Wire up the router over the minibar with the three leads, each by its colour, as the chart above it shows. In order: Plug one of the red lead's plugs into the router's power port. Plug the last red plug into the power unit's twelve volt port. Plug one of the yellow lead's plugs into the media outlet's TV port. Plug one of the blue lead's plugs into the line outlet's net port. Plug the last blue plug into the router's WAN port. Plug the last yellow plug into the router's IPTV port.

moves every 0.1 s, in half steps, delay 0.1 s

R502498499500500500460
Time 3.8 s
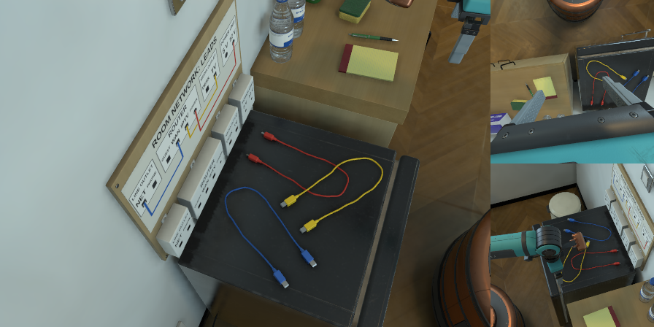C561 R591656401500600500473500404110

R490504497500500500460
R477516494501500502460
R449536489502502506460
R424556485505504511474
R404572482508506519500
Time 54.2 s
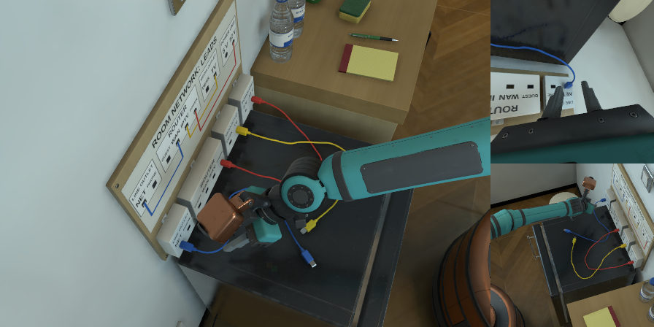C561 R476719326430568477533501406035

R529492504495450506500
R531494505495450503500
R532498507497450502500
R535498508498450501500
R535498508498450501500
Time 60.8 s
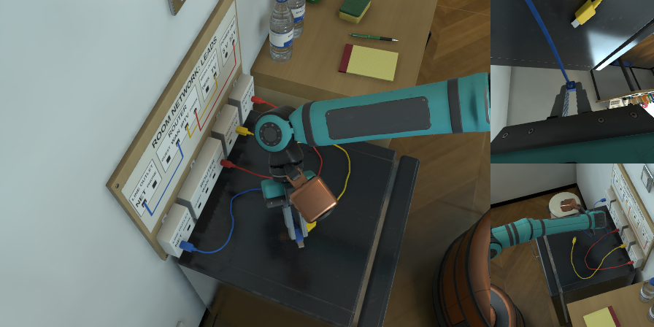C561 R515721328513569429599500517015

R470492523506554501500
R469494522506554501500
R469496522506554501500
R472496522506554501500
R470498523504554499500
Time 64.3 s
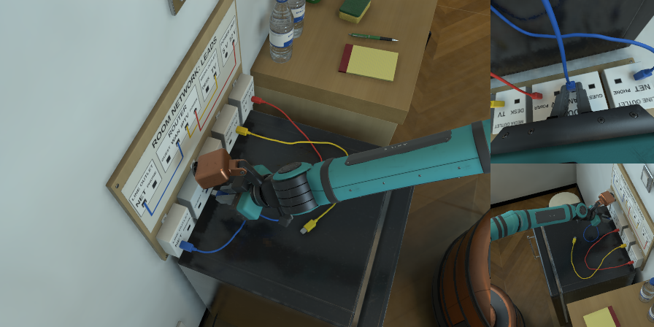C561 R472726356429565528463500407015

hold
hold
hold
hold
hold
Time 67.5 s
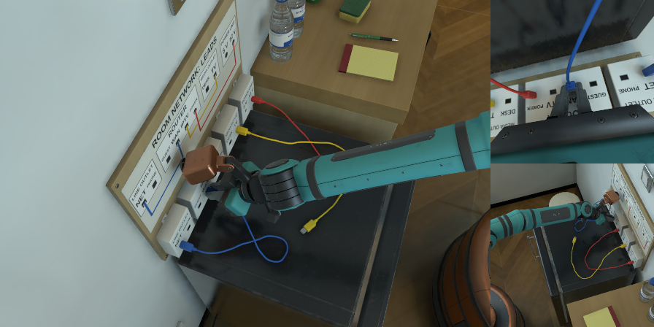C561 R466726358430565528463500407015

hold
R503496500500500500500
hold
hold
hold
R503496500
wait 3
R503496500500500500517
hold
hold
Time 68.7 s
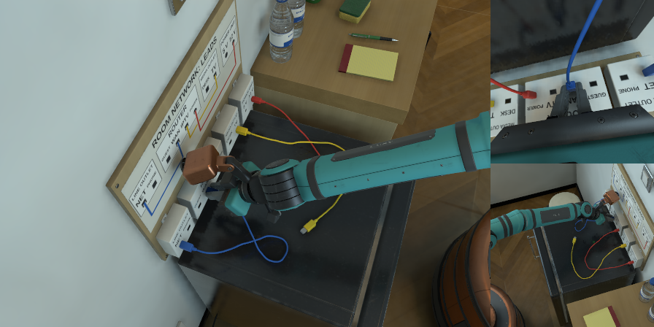C561 R466726358430565528463500407018

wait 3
R517484496497500500500
R536468489496498498503
R567454485493488497500
R589452481493476497500
R595462485497468500500
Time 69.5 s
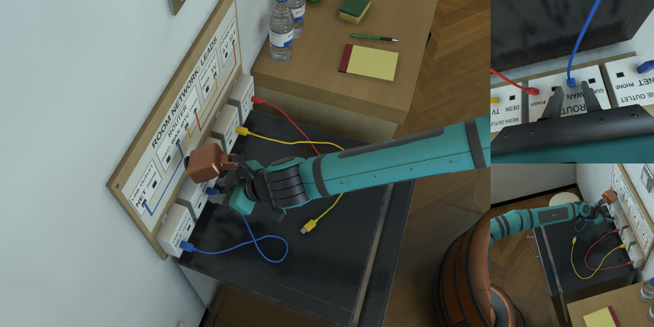C561 R470723357430566526464499407035

R591474487502464503500
R584486490507464503500
R582492492510464500500
R581494494510464498500
R580498493509464491500
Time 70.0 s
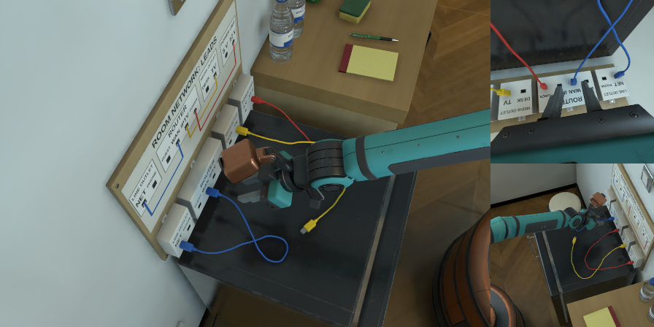C561 R487718354425566511485500401035

R578498492505462489500
R573498493502458489500
R570500492497454492500
R568498492493450500500
R566498493490448507500
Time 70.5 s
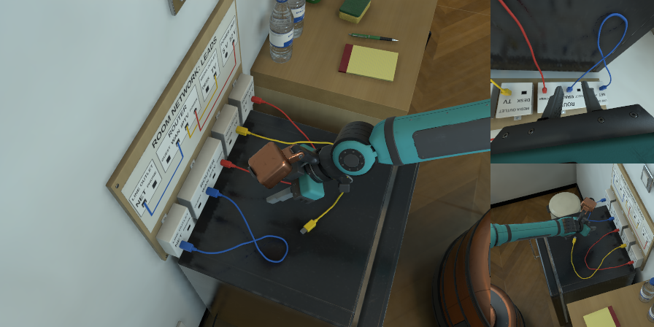C561 R502719353429570493513504401035

R566498493488450511500
R566494493491452511500
R568496492494454509500
R572500491497454507500
R579508491498452504500
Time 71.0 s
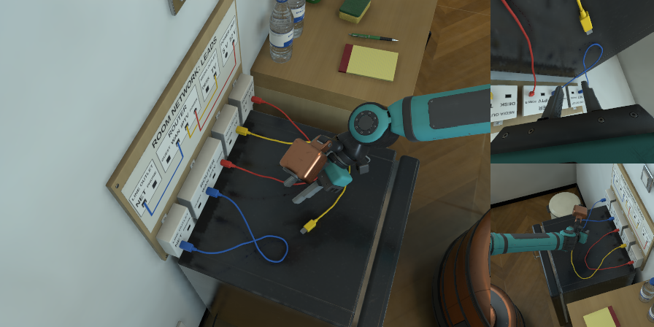C561 R513719352431566469540500409035

R582520489498456501500
R580544485498466501500
R566560483
R543562485
R522548490
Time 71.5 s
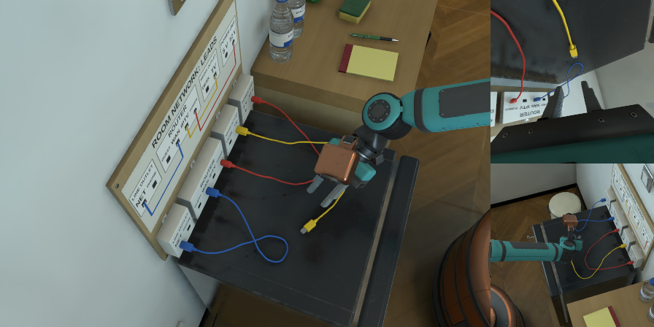C561 R528724350440564452562500422035

R508528494500498497500
hold
hold
hold
hold
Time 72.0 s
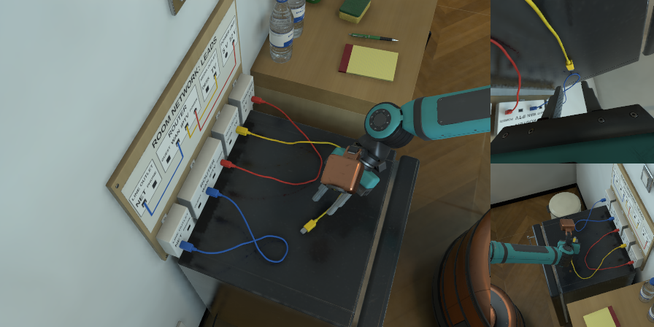C561 R530730348441564451564500423035

R490516490
R478536479501498502500
R468562469
R464578466
R472574473
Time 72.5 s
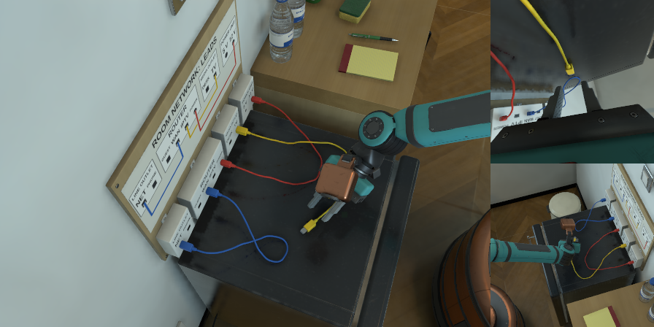C561 R526737345441564451564500423035

R482562481
R490538490
hold
hold
hold
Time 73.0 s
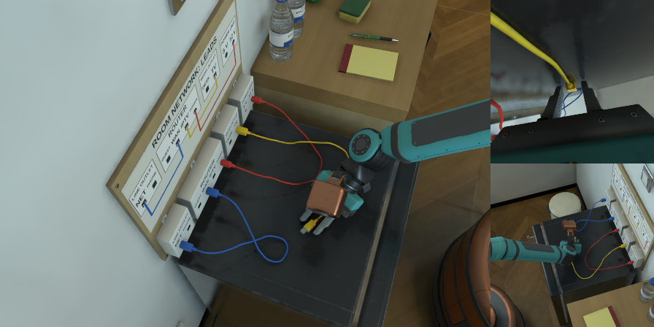C561 R523746342441564451564500423035

hold
R502498499500500500465
hold
hold
hold
hold
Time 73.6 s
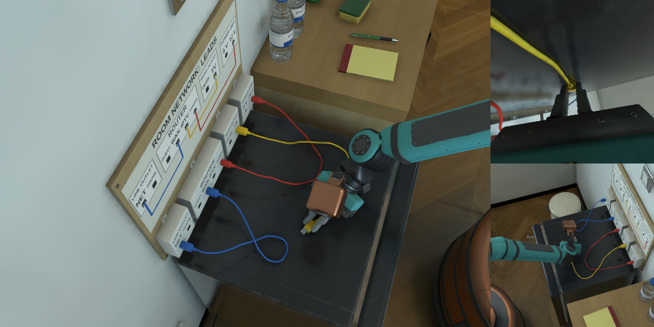C561 R523746342441564451564500423015

hold
R501476502
R501452502
R501418502500508500500
R500396500500516500500
R492394503500528500500
R485402506498536501500
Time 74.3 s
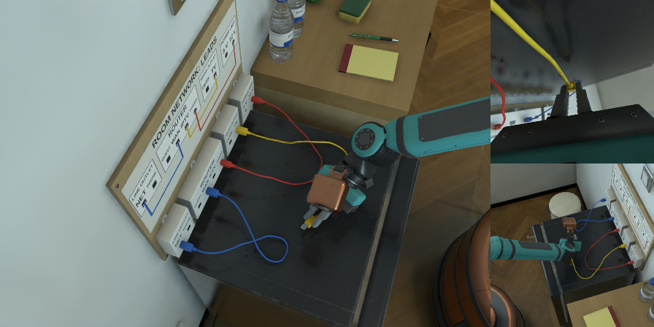C561 R523735343439565453561500421015

R475420513500542503500
R464436518500544500500
R453452523504546495500
R445464526508546490500
R440476530510548490500
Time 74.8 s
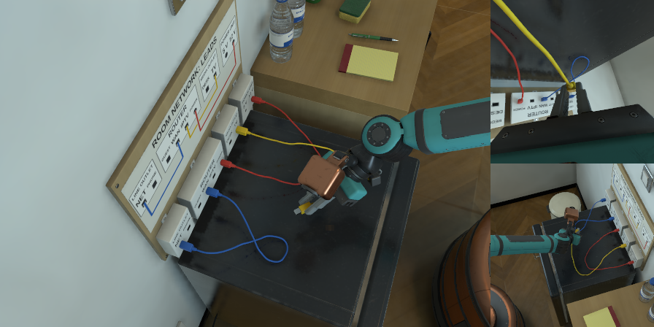C561 R517722345430566471538499407015

R440486530513550494500
R439490531510550500500
R439494531507548507500
R434494531502544510500
R432496533498542514500
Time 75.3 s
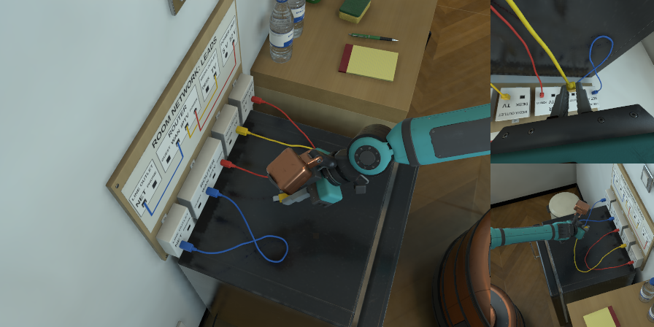C561 R507720351428569495510504401015

R428496533494538512500
R426498534490536510500
R423502537489534505500
R423504537488536501500
R421508538492536499500
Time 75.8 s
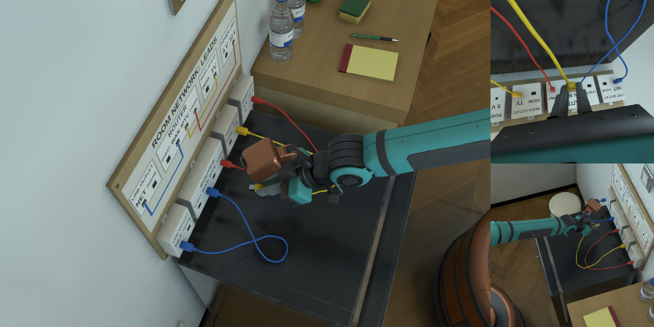C561 R493720357425565511485500401015

R418516540497536500500
R423522539504530502500
R439528531508522504500
R459524521
R478512510505506504500
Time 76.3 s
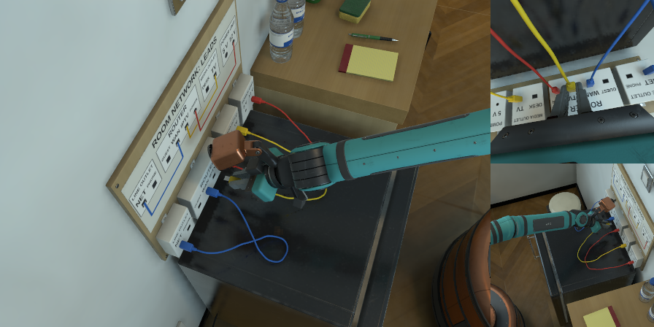C561 R478725364429565526464499407015

R492504506
hold
hold
hold
hold
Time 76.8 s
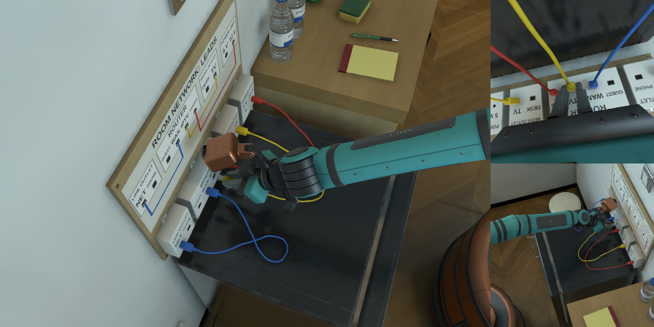C561 R476726365429564529463500407015

R501498502
R498498501
R497498502
R495498503499500498500
R493498505
R492498506
R489498505
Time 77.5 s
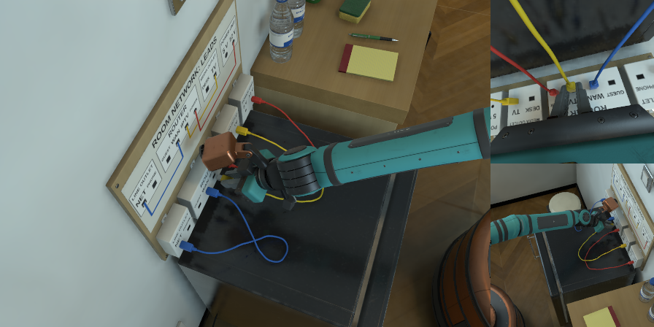C561 R474726366429565528463500407015

R489498505
R489498505
R489498505
R487496506
R487498506
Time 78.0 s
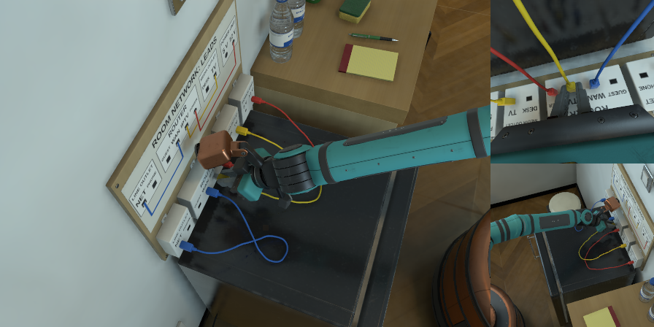C561 R473726367429565528463500407015

R486498508
R483498507
R483498507
R480498509
R480498509
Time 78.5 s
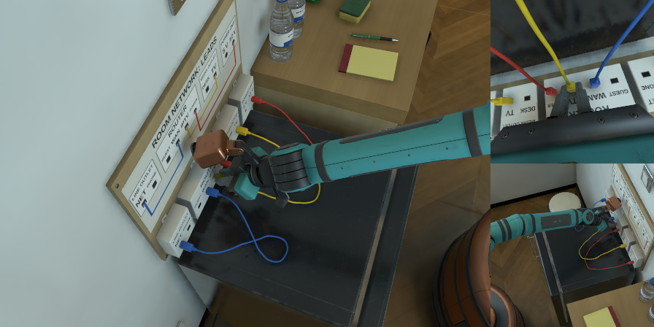C561 R471726367430566528463500407015

R480498509
hold
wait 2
R497498502
R504498499
hold
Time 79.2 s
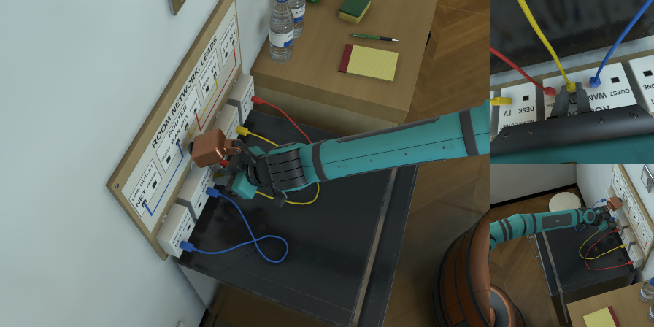C561 R470726368430566528463500407015

R504498499
hold
hold
hold
R506498501
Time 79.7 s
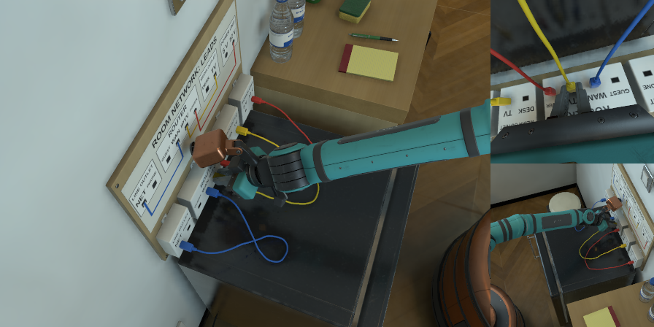C561 R470726368429565528463500407015

hold
hold
R503496500500500500500
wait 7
R503498500500500500517
hold
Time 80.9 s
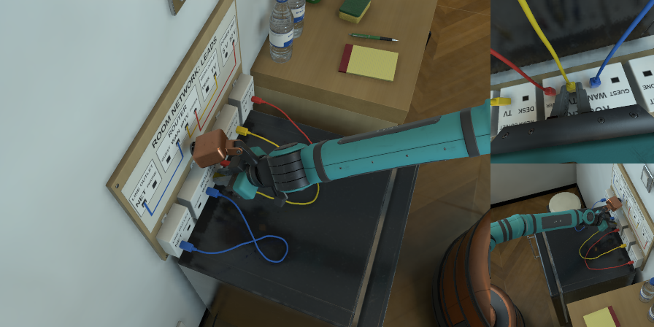C561 R470726368429565528463500407015

hold
hold
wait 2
R514484495500502500500
R528468491
R546446482
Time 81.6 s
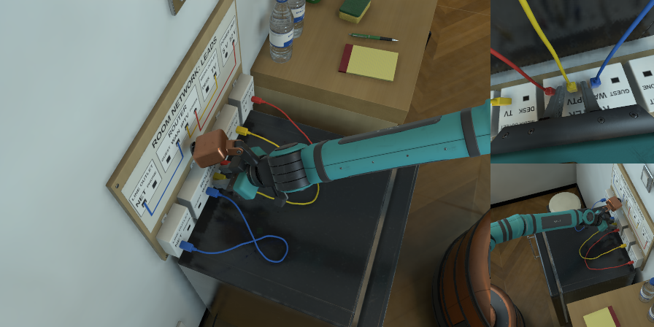C561 R471725367429565528463500407032

R560428478
R571414472
R579408469
R581408470
R579412469
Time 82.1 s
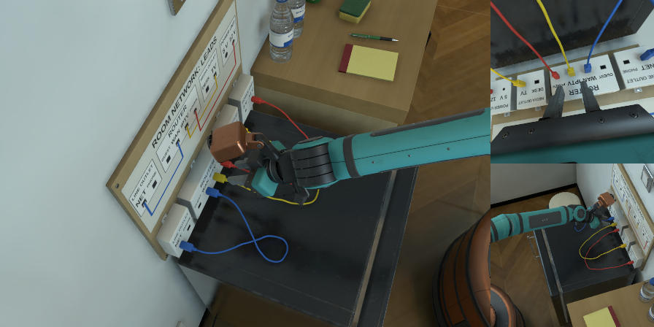C561 R482712363429565529462500407032

R568426475
R554444479
R534464486
hold
R508490497
